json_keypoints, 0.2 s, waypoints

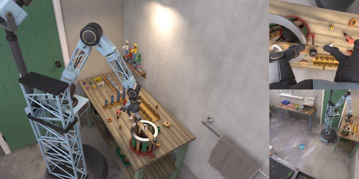R 227 -476 200, 4 0 -100, 51 86 2, 59, tips 0 -42 167, 30 124 157, 0 41 169, -30 125 157. Base. Camera -797 -877 1291, 75 29 -59, 40 -92 5
{"arm": {"points": [222.8, -476.4, 319.7, 207.5, -510.1, 198.9, 247.4, -442.1, 200.6], "thumb": [0.0, -41.5, 166.6], "index": [30.3, 124.1, 156.7], "middle": [0.0, 40.6, 168.8], "ring": [-30.3, 124.8, 156.9]}, "base": [0.0, 0.0, 0.000]}

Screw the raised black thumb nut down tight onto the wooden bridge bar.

{"arm": {"points": [227.4, -479.3, 326.6, 209.8, -514.2, 205.9, 252.2, -443.5, 207.4], "thumb": [0.0, -44.8, 168.1], "index": [30.3, 124.4, 156.5], "middle": [0.0, 40.3, 168.2], "ring": [-30.3, 124.7, 157.0]}, "base": [-0.1, 0.0, 0.000]}
